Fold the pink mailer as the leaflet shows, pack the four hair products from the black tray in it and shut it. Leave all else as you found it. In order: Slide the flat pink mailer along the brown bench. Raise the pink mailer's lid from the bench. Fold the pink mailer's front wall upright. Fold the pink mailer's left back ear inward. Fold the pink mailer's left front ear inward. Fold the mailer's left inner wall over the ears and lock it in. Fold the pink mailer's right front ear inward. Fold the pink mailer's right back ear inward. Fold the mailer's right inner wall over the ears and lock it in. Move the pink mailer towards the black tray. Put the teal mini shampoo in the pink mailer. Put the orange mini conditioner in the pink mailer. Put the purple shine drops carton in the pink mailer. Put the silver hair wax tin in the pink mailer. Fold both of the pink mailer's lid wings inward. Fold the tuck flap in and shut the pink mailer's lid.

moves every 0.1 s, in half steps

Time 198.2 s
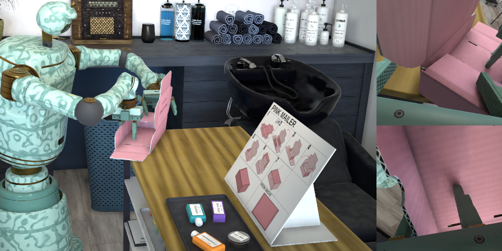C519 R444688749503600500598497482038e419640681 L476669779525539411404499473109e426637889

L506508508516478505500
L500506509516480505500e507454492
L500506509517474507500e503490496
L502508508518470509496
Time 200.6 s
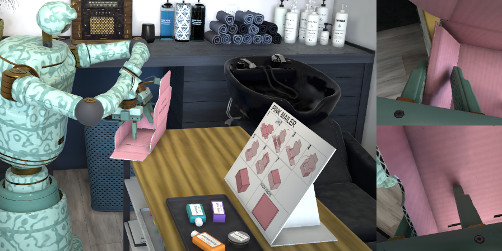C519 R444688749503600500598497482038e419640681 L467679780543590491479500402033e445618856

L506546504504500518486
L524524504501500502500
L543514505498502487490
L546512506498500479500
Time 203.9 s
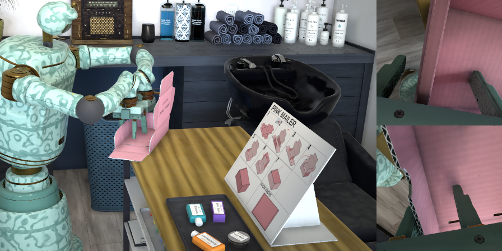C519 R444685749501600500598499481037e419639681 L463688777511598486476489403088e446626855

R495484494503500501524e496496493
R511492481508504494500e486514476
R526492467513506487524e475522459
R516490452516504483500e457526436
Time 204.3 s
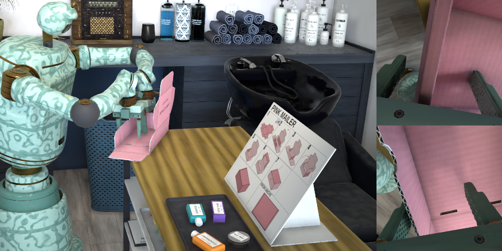C519 R446683744508599507597494478066e416640675 L463688777511598485476488404088e446627856

R497492441520500481505e437534422
R489492436522498482500e422538418
R486494436523496484500e414538422
R487498433526496489500
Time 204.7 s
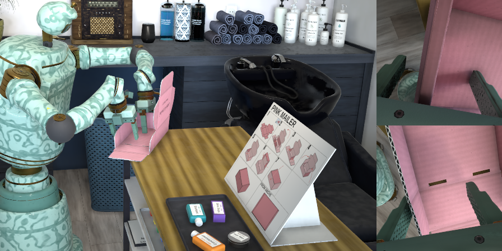C519 R444681729521595524596484478071e400648658 L463688777511598485476488404088e446627856

R497502435528496493500
R532502462524496495500
R565502497520496495500
R564502540518498496500
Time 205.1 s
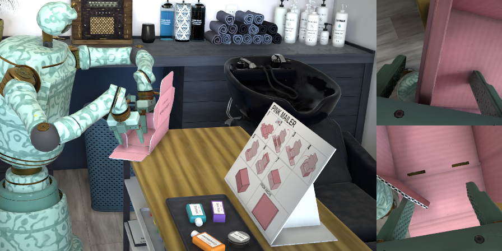C519 R452681724524588541596484478071e389653652 L463688777511598485476488404088e446627856

R545502569518498496500
R527502585518498496500
R513500576520496495500
R497500508520494495500
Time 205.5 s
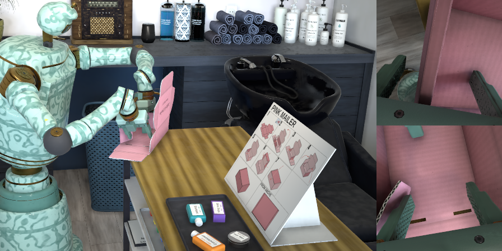C519 R457681740525580554597484479071e397660660 L463688777511598485476488404088e446627856

R485500434519492497500
R478500397519490497500e415504446
R481502394517490498500
R490502395515488499500
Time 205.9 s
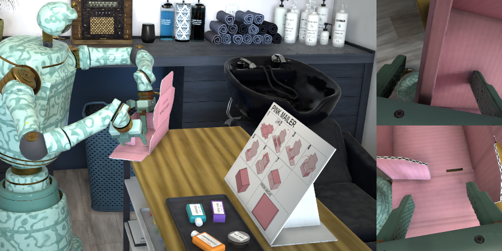C519 R453681721523573564597484483071e380661650 L463688777511598485476488404088e446627856

R505502402514486497500
R544502431508488498500
R577502471503490501500
R570500532503494501500
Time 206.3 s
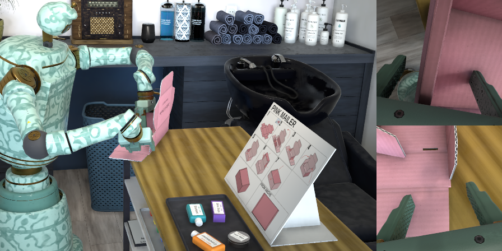C519 R463681707517567572598484491071e383660651 L463688777511598485476488404088e446627856

R536500578504496500500
R487500569
R447500537498498501500
R430500521497496499500
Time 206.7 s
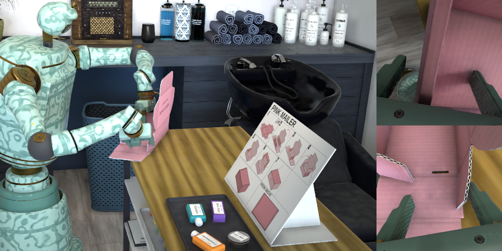C519 R458681719515567573599484493071e386662654 L463688777511598485476488404088e446627856

R434502524496498500500
R464502531487506502500
R499504538479516504500
R519502556477518507500
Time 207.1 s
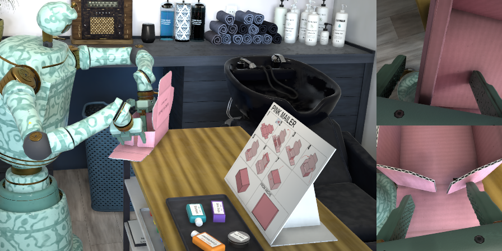C519 R452681727519575563598485487071e383661652 L463688777511598485476488404088e446627856

R527502572476516510500
R527502578476516510500
R526502574479516508519
R517500547487510504500
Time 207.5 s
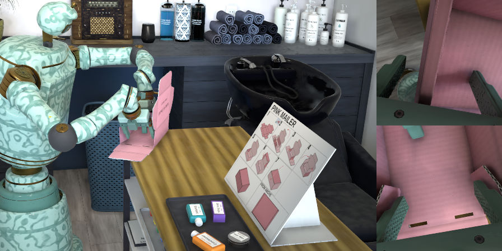C519 R457682742520586548597489478090e400657662 L463688777511598485476488404088e446627856

hold
hold
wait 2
R502502499
hold
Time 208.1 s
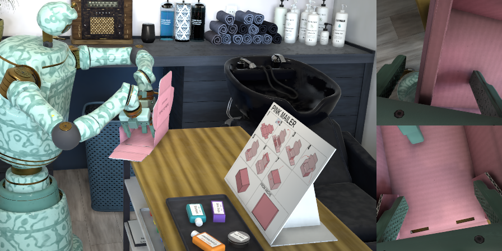C519 R458682743520586547597489478090e403656664 L463688777511598485476488404088e446627856

R505504497
hold
hold
R494502461504508504484
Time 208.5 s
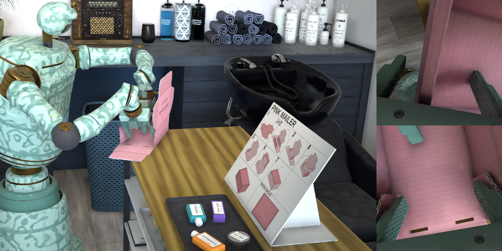C519 R458682743520586547597489478090e403656664 L463688777511598485476488404088e446627856

R482500424508514507490
R475496410508518507472
R473496415508518507460
R476496420511522508460e430492454
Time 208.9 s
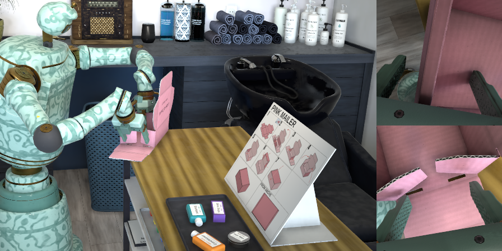C519 R453681725522584549594495466080e389654652 L463688777511598485476488404088e446627856

R479496426512526510460
R480498427512526512500
R480498427512526512500
R477500427514528511460
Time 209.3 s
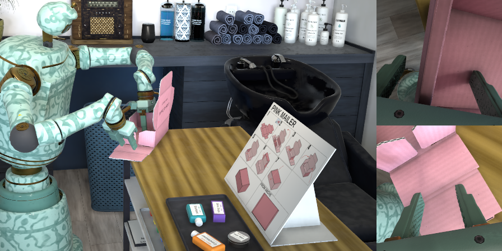C519 R448680709526581552585506448040e373651644 L463688777511598485476488404088e446627856

R474502426514528511460
R474504426513526513500
R479508430513524513500
R486528449515522513500
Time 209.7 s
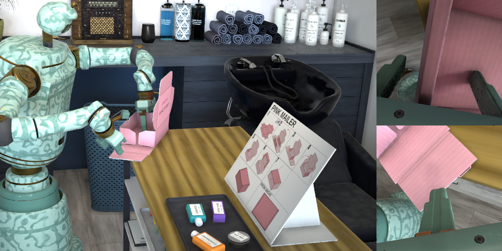C519 R442681693530578555572520433000e358644639 L463688777511598485476488404088e446627856

R493550472515520513500
R499562494512520514500
R504562513510522515500
R513536549510526515500
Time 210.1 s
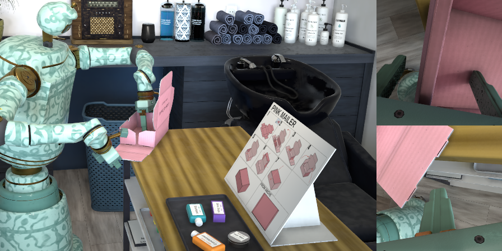C519 R442693691531575558557534425000e356646639 L463688777511598485476488404088e446627856

R519500573509530518500
R518450558505532515500
R517414539506534513500
R521414543503536510500
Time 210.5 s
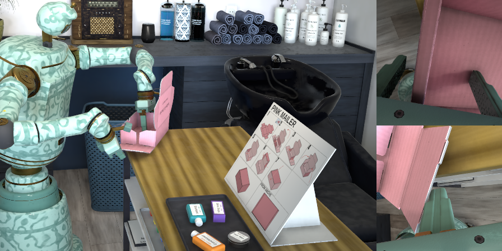C519 R444686700535576554536543417000e361646639 L463688777511598485476488404087e446627856

R525426541497536508500
R527438545495536507500
R529448550493536508510
R533456557491536504509
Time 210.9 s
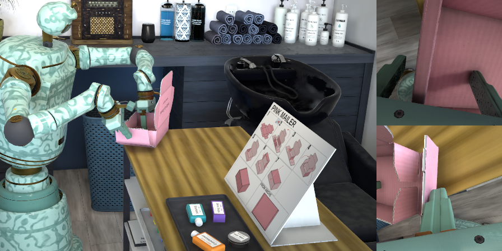C519 R450670712544580540505542409009e375645643 L463688777511598485476488404088e446627856

R532464560490536503526
R528478548491532504500
R524492539492526506540
R523506542494516505540
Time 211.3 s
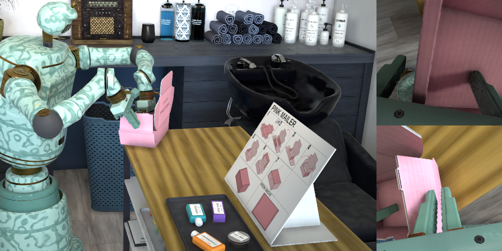C519 R456665723548584523482535408008e393641651 L463688777511598485476488404088e446627856

R524518548496506502540
R524532548498500501540
R521540543496500502517
R520546526486500503500
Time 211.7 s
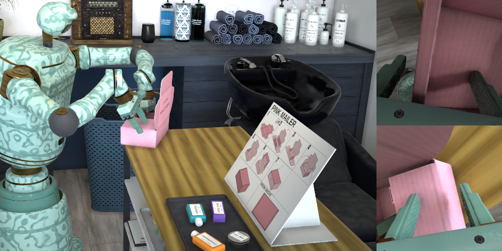C519 R460670733548586519479532408055e403643660 L463688777511598485476488404088e446627856

R514546506476500505500
R507530496481500503500
hold
hold
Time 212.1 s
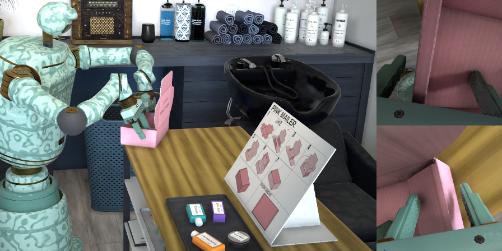C519 R462677734546588509478521405055e408644664 L463688777511598485476488404088e446627856

hold
R506516499489498505491
R513530498478496509480
R513538496472496507500
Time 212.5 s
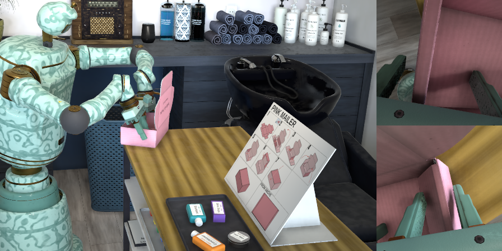C519 R463680734543590502479512403035e410643668 L463688777511598485476488404088e446627856

R506536490475498504485
R499520485483500497500
R496514484491500491490
R499510480493502481500
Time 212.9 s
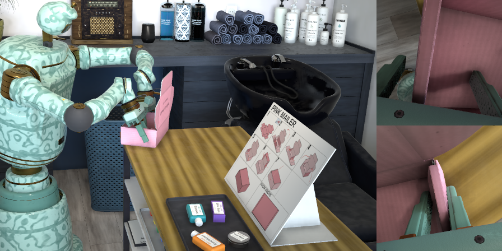C519 R464682732546588492481502402018e412643669 L463688777511598485476488404088e446627856

R502506486492502475491
R504504489493502481492
R504504496496502493495
R503504496497502499495
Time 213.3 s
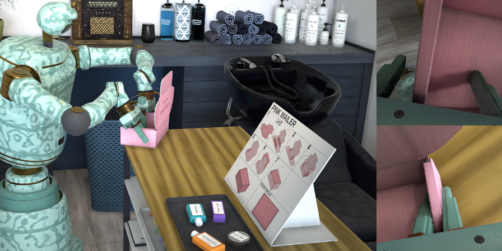C519 R464683730557582490480501402009e410645668 L463688777511598485476488404088e446627856

hold
hold
R503506496499502498508
R503510496
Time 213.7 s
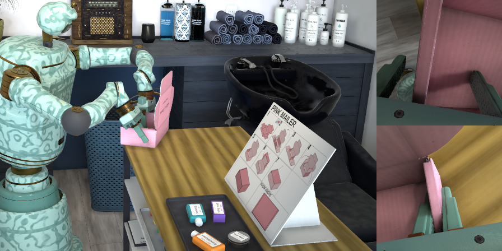C519 R464683730557581489480501402009e410645668 L463688777511598485476488404088e446627856

R503514496
R502518499498500501508
R501522497
R501522497
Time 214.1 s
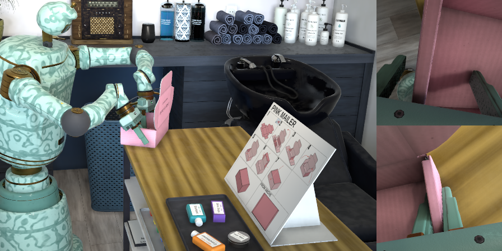C519 R464684730558581489481500402010e410646668 L463688777511598485476488404088e446627856

R501524497
R501526497
R504524498
hold
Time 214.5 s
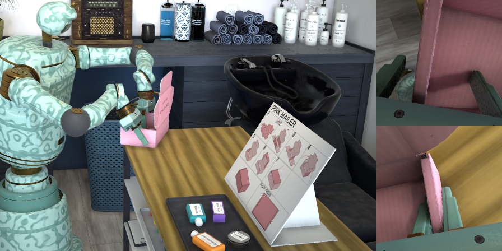C519 R464685731556582489481500402009e410646668 L463688777511598485476488404088e446627856

hold
hold
hold
R504520498499502498490 L499502503
L500484504
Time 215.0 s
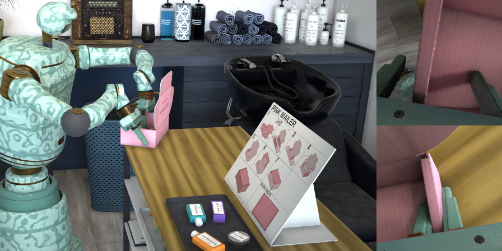C519 R464685731556582489480500402009e410646668 L463688777511598486477488403088e446627856

L502480508
L504486512504500498476
L502496517506498499500
R504518498499502498526 L497500521510498497460
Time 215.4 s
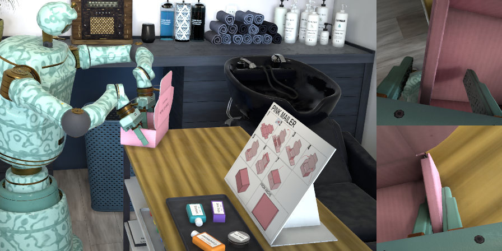C519 R464685731556582489480500402009e410646668 L462685779512599489477492403064e445624857

R504508498 L494502523512498496476
R504496498 L493502521513496498460
R504492498 L497500513508498498460
R502496499500500496500 L497500504502500499500
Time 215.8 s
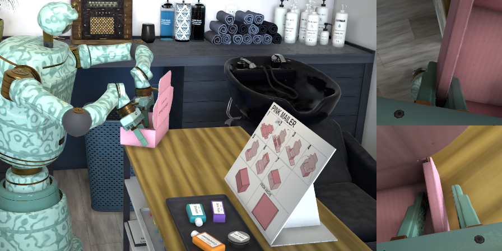C519 R464684730555582488480500402035e410645668 L461685784514599497479500402009e445621857

L498500501
R498490501501500502511 L500498500
R487450502504500516500 L500490500
R475408499504498531511 L497482499
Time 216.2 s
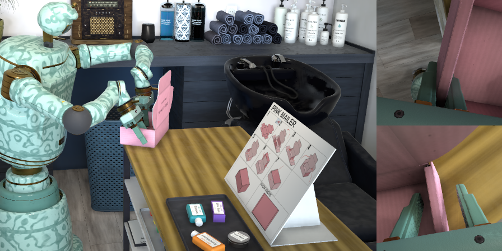C519 R464682730554583489480500402046e411641668 L461684784514599497479500402009e445621857

R466390495503492538500 L497478499
R460396486503486537509 L498476501
R446432455498478532500 L500478500
R440468425495470527500e446484440 L500480500
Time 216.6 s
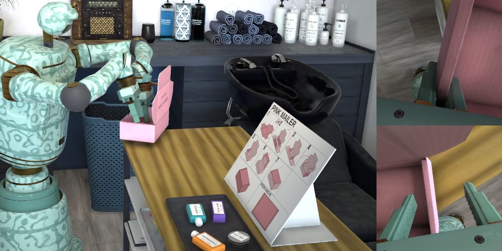C519 R454659725530595494491496400065e409623664 L461679784514599497479500402009e445618857

R468494431498460519500e456524452 L509486504500498500500
R502508454498454510503 L517496512500496500500
R521516470498450505500 L522502518
R523514471498450505500 L522500518500496500500
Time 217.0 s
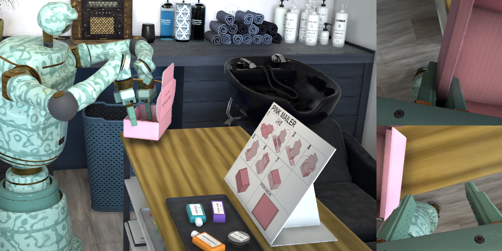C519 R453660714522597501526495403068e402630657 L465677786513599497480500402009e444617859

R521512470497450504500 L519498515
R523512471499450503503 L519500515500496500500
R524514472499448503500 L520500517499496498500
R524514472499448503500e501536506 L521500516499496498500
